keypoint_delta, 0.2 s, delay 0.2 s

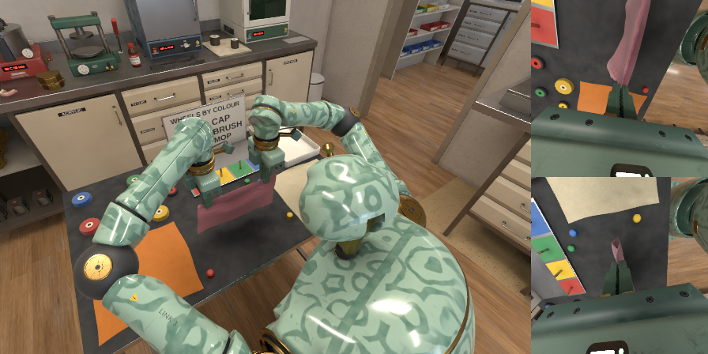R 10 532 562, 0 100 0, 55 0 -83, 2. L -143 531 465, -1 100 -1, 54 0 -84, 3. Base. Camera 691, 1 68 73, 100 -2 0

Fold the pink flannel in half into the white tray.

R500498501502500496497500503 L500498500502500496497501504
